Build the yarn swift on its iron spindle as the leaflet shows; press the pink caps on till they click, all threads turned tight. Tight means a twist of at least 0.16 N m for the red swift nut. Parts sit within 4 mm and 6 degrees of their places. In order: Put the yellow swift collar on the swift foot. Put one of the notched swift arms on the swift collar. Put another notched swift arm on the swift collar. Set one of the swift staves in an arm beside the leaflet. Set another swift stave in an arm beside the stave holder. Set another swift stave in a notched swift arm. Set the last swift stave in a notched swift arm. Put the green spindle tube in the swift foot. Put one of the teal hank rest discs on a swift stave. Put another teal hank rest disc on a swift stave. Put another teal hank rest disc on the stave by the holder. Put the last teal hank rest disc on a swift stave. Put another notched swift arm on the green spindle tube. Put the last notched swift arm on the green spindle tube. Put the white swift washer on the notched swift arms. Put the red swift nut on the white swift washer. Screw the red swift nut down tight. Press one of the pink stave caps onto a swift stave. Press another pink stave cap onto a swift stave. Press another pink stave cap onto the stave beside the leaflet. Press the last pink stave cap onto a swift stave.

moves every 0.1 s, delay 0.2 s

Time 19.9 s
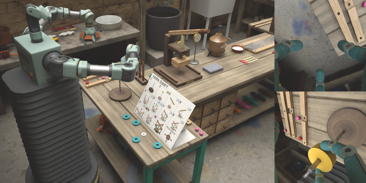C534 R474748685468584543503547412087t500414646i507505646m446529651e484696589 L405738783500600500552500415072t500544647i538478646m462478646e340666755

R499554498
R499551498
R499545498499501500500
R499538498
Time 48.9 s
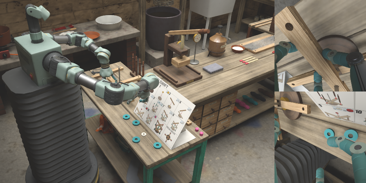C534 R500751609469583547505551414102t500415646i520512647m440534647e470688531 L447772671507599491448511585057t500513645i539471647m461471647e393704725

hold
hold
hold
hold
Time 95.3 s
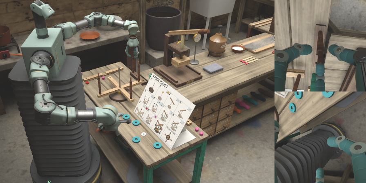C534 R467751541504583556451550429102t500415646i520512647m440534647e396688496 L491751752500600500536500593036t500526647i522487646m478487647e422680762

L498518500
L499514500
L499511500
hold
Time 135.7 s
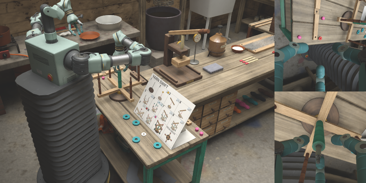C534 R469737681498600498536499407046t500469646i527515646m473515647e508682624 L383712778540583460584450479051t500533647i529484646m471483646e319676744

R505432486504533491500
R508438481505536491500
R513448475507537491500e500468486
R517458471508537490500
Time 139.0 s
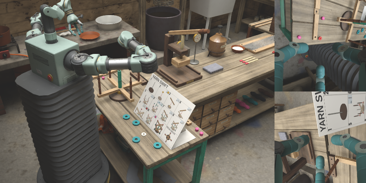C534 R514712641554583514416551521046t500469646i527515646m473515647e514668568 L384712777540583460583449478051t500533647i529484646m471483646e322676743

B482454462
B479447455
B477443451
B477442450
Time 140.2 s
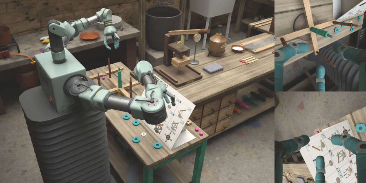C534 R539712537555583496428550548046t500469646i527515646m473515647e514668471 L460711708524583450572450452051t500533647i529484646m471483646e389676699

hold
hold
hold
hold
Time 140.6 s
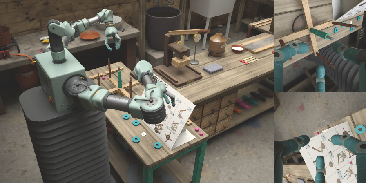C534 R539712539555583495428551547046t500469646i527515646m473515647e514668471 L460713711524583449572449452051t500533647i529484646m471483646e389676699

hold
hold
hold
hold
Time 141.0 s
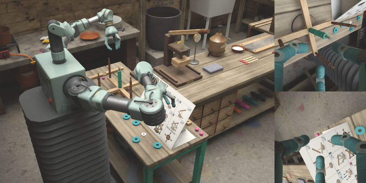C534 R539712537555583496428550548046t500469646i527515646m473515647e514668471 L460712709524583450572450452051t500533647i529484646m471483646e389676699

hold
hold
Rt500486500i491495500m489506500
Rt500472501i492495502m481511502
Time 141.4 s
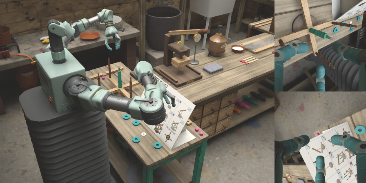C534 R539712538555583495428550547046t500469646i527515646m473515647e514668471 L460712709524583449572450452051t500533647i529484646m471483646e389676699

Rt500479502i492495502m481511502
Rt500487501i492495501m482511499
Rt500492501i489494499m487507498
Rt500492501i491495498m492505498
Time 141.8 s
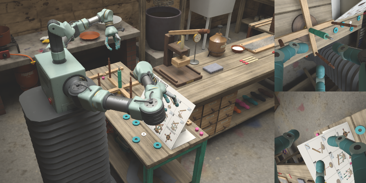C534 R539712538555583496428550548070t500445648i519511648m455526649e514668471 L460712709524583450572450452051t500533647i529484646m471483646e389676699

Rt500492500
Rt500492500
Rt500492500
Rt500493500
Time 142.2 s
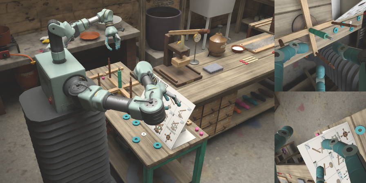C534 R539712538555583496428550548077t500435649i510505647m445532647e514668471 L460712709524583450572450452051t500533647i529484646m471483646e389676699

Rt500493499
Rt500492499
Rt500492498
R499500500t500493498
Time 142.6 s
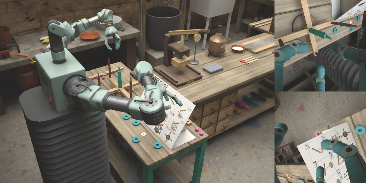C534 R539712538555583496428550548083t500425648i509505647m445532646e514668471 L460712709524583450572450452051t500533647i529484646m471483646e389676699

R498506507501504501500t500494498
R496513516501508502500e513496526
R493522528502515504500e519489545
R489528537503521505500t500499500e522488559
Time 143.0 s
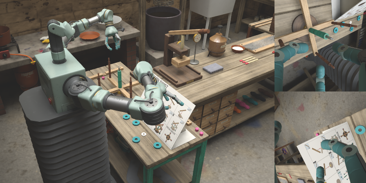C534 R538713539555584495429550550089t500416646i509505647m445532646e516668474 L460712709524583450572450452051t500533647i529484646m471483646e389676699

R485534543503528506500e522490573
R482538543503533506500e519498578
R481541539502537505500e515511576
R480543534501538504500e510519570
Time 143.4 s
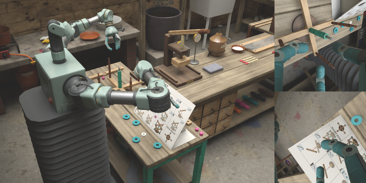C534 R535724552546587484442544568090t500414646i509505647m445532646e523665497 L460712709524583450572450452051t500533647i529484646m471483646e389676699

R480548527500538503500
R481552521499538501500
R482557512497538500500
R485562502496537499500
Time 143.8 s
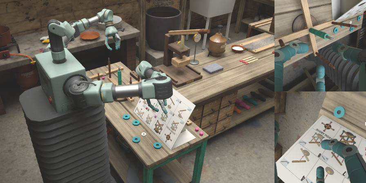C534 R528740564530589466477542588090t500415646i509505647m445532646e526674519 L460712709524583449572450452051t500533647i529484646m471483646e389676699

R488565491495534498500
R491565482494531497500
R495559476495525496500
R497550474496519497500
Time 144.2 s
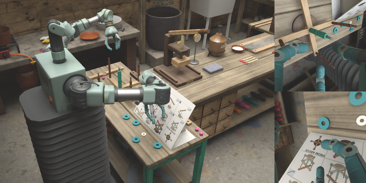C534 R522762564513586451517547587090t500415646i509505647m445532646e525693526 L460712709524583449572450452051t500533647i529484646m471483646e388676699

R499537477498512498500
R500526482498507499500
R501514489
hold
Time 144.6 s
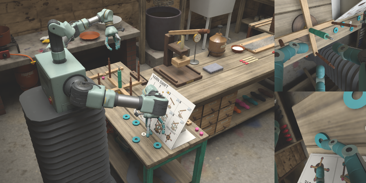C534 R521779556503583445537550578090t500415646i509505647m445532646e523705523 L460712709524583450572450452051t500533647i529484646m471483646e388676699

R500501498
hold
R499499499
R499499498t500498499
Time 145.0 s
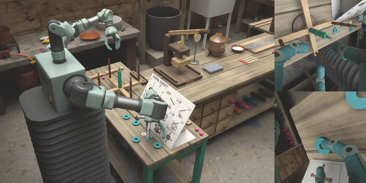C534 R521782554503583444538551577090t500415646i509505647m445532646e522706522 L460712709524583449572449452051t500533647i529484646m471483646e388676699

R499503496501500500500
R500507493
R500512491
R501513489
R500514489
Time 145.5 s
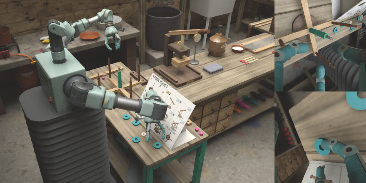C534 R521784553503583444538551577091t500413645i509505647m445532646e522708521 L460712709524583449572450452051t500533647i529484646m471483646e389676699

R500513489
R500511491
R500508493
R500504495
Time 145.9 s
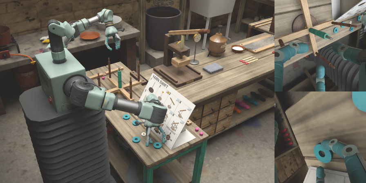C534 R521789550503583444538550577091t500413645i509505647m445532646e521711518 L460712709524583449572450452051t500533647i529484646m471483646e389676699

hold
hold
hold
hold
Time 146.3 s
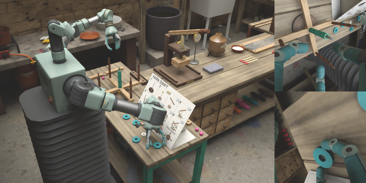C534 R522791548503583444538550577091t500413645i509505647m445532646e521711517 L460712709524583449572450452051t500533647i529484646m471483646e389676699

hold
hold
R500499499
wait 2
Rm511494501
Rm510494501
Rm511494500
Rm511494500
Ri499500500m511494499
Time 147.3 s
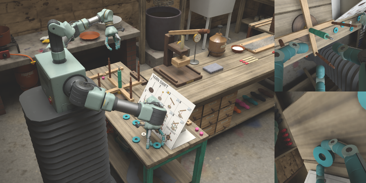C534 R522791549503583444538550577084t500413645i509505647m454526647e521711517 L460712709524583449572450452051t500533647i529484646m471483646e389676699

Ri498500500m511493499
Ri495502499m511493498
Ri492503498
Ri489504497m511495498
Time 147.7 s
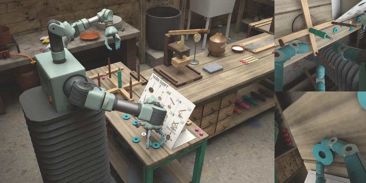C534 R522791549503583444538550577082t500413645i512503648m459522647e521711517 L460712709524583449572449452051t500533647i529484646m471483646e389676699

Ri487503496
hold
hold
R500490498501499500500
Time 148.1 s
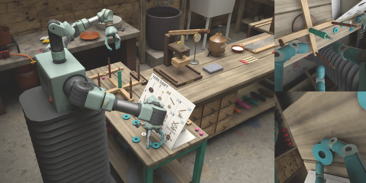C534 R522791549503583444538550577081t500413645i511504647m459522647e521711517 L460712709524583449572450452051t500533647i529484646m471483646e389676699

R500479499501497501500
R499465501503493503500
R498455505505488506500
R496445511508480508500
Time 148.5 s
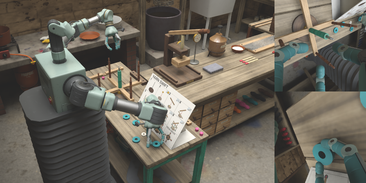C534 R522785549504584446535550579081t500413645i510504648m458522647e522707516 L460712709524583449572450452051t500533647i529484646m471483646e389676699

R495438517510474510500
R492437523510469511500
R491440527511467511500
R490446531511466509500
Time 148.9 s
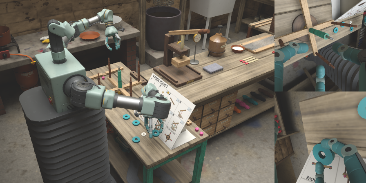C534 R520765555508590457505542590081t500413645i510504648m458522647e526693513 L460712709524583449572449452051t500533647i529484646m471483646e389676699

R490451533511465508500
R489456534510464506500
R488460535509464505500
R487464536509464504500
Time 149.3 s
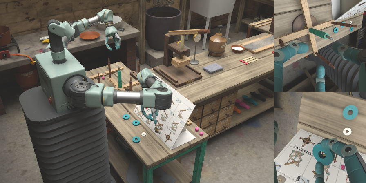C534 R517748567514596474462529588081t500413645i510504648m458522647e527681515 L460712709524583449572450452051t500533647i529484646m471483646e389676699

R487467537509463502500
R486469538509463500500
R486471539508463499500
R485474541508463497500
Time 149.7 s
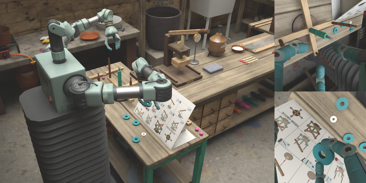C534 R513736581519598492426519565081t500413645i510504648m458522647e526674520 L460712709524583449572450452051t500533647i529484646m471483646e389676699

R485476543508463496500
R484479544507464494500
R484480545507464492500
R483483548507464491500
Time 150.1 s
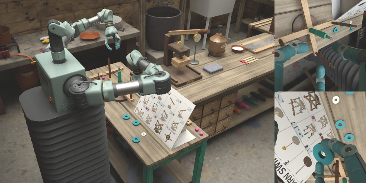C534 R508727597522597510406519528081t500413645i510504648m458522647e525668528 L460712709524583449572450452051t500533647i529484646m471483646e389676699

R482484550507464489500
R481487554506465488500
R479491557506466486500
R478496559506468486500
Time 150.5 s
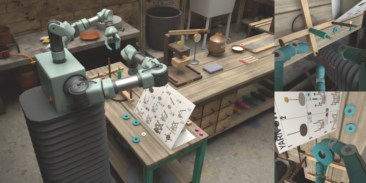C534 R502722616526592528406530487081t500413645i510504648m458522647e523665539 L460712709524583449572450452051t500533647i529484646m471483646e389676699

R479501558505471486500
R481506551504477488500
R485511541504483490500
R490515526503489493500
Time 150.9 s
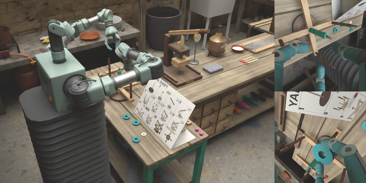C534 R495722637528586543422546458081t500413645i510504648m458522647e517665553 L460712709524583449572450452051t500533647i529484646m471483646e389676699

R494515513502493496500
R497510504
R499505500
hold
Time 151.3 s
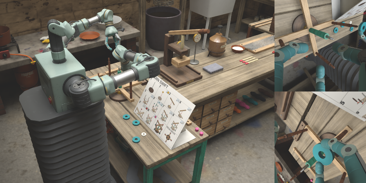C534 R492727645528583547430552451081t500413645i510504648m458522647e515669559 L460712709524583449572450452051t500533647i529484646m471483646e389676699

hold
hold
R500500498
R501501498500500499500
R501503498
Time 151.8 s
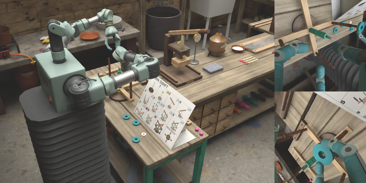C534 R492728645528583548430552451081t500413645i510504648m458522647e515670559 L460712709524583449572449452051t500533647i529484646m471483646e389676699

R500504498e499501502
R500507498
R500510498
R499512499
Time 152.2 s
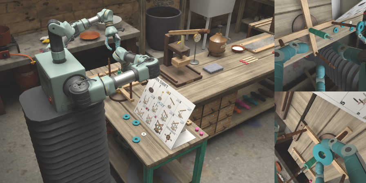C534 R493729645529583548431553450081t500413645i510504648m458522647e515670559 L460712709524583449572450452051t500533647i529484646m471483646e389676699

R499513499
R499513499
R500513498
R500512498
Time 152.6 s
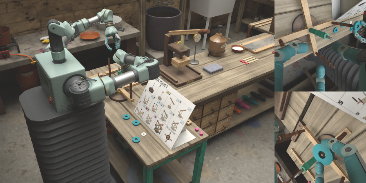C534 R493734645529583548431553451081t500413645i510504648m458522647e515673560 L460712709524583449572450452051t500533647i529484646m471483646e389676699

R500511498
R499507498
hold
R499500499
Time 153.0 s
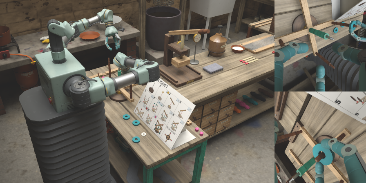C534 R493739645529583548431553451081t500413645i510504648m458522647e515676560 L460712709524583449572450452051t500533647i529484646m471483646e389676699

hold
hold
R500507498
R500518498
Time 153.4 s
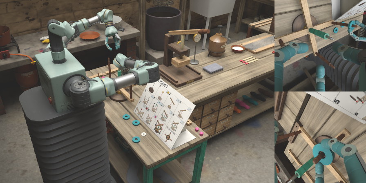C534 R493739645529583548431553451081t500413645i510504648m458522647e515677560 L460712709524583449572449452051t500533647i529484646m471483646e389676699

R500531498
R499540498
R499547498499500500500
R499551498
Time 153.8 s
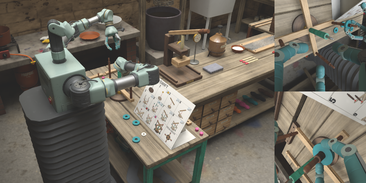C534 R493749645529583548431553450081t500413645i510504648m458522647e515684560 L460712709524583449572450452051t500533647i529484646m471483646e389676699

R499549498e493535503
R500543498
R500532498
R500523498
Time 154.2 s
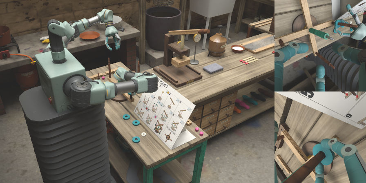C534 R493766645529584547431552450081t500413645i510504648m458522647e513696561 L460712709524583449572450452051t500533647i529484646m471483646e389676699

R500512498
hold
hold
R499499499
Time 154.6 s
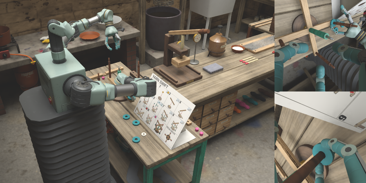C534 R493773644529584547431552450081t500413645i510504647m458522647e512700561 L460712709524583449572450452051t500533647i529484646m471483646e389676699

hold
Ri505503500m491505500
Rm489506500
Rm489506499
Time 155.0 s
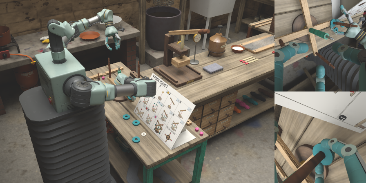C534 R493773644529584547431552450083t500413645i511505647m457523647e512701561 L460712709524583449572450452051t500533647i529484646m471483646e389676699

Ri504503500m490506499
Ri502502500m496503500
Ri500501499m500502500
hold
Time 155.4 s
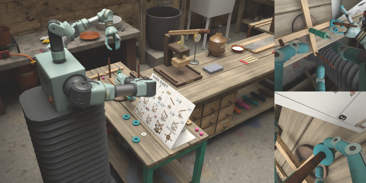C534 R493773644529584547431552450095t500413645i515508647m446531646e512701561 L460712709524583449572450452051t500533647i529484646m471483646e389676699

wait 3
R497489493
R494480488
R491470482
R489466477500499500500
R489464470500497501500
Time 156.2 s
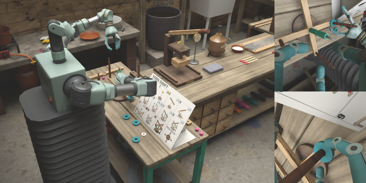C534 R492769642529583547431552450095t500413645i515508646m446531646e514697560 L460712709524583449572450452051t500533647i529484646m471483646e389676699

R490467464499495501500
R494476459499493501500e517481469
R498489456500490501500e517488462
R502506454500487502500
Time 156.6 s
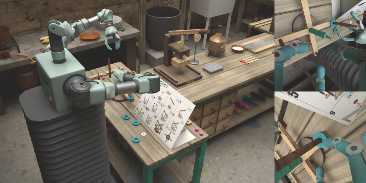C534 R488757632527584548433552447095t500413645i515508646m446531646e519688552 L460712709524583449572449452051t500533647i529484646m471483646e389676699

R505520454500483503500
R506536458500479503500
R505546464502476503500e507527443
R502549475502477503500e501529458
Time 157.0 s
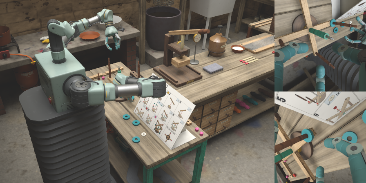C534 R488760617516584551441550436095t500413645i515508646m446531646e524691534 L460712709524583449572449452051t500533647i529484646m471483646e389676699

R499546485503481502500e498526474
R497536496502487501500
R497526502501492501500
R497513504
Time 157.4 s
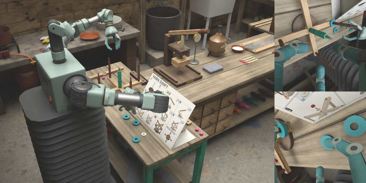C534 R489777609500583555458550424095t500413645i515508646m446531646e524701522 L460712709524583449572450452051t500533647i529484646m471483646e389676699

R499505502
hold
hold
hold
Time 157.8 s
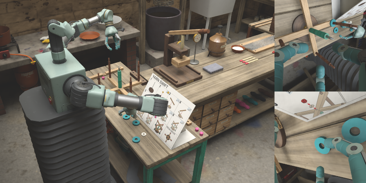C534 R488782610496583556462550422095t500413645i515508646m446531646e523703523 L460712709524583449572449452051t500533647i529484646m471483646e389676699

Ri495498500m499501500
hold
R499499499i495498500
Ri497498500
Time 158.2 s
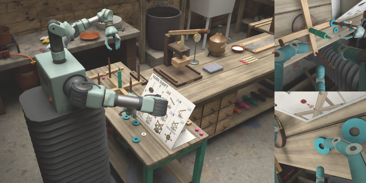C534 R488782610496583556462550423093t500413645i512507647m445532646e523703523 L460712709524583449572450452051t500533647i529484646m471483646e389676699

hold
hold
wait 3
R499503502501500499500
R499507505
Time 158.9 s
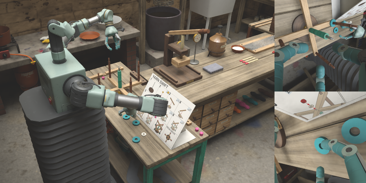C534 R488782610496583556462550423091t500413645i509505647m445532646e523703523 L460712709524583449572450452051t500533647i529484646m471483646e389676699

R499511507
R499513509
R499514509
R499513508
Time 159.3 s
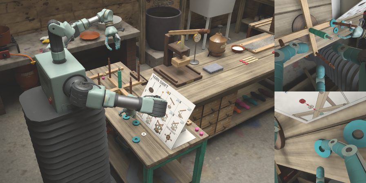C534 R488786613497583556462551423091t500413645i509505647m445532646e522706525 L460712709524583449572450452051t500533647i529484646m471483646e389676699

R499510507
R499508505
hold
R500501500
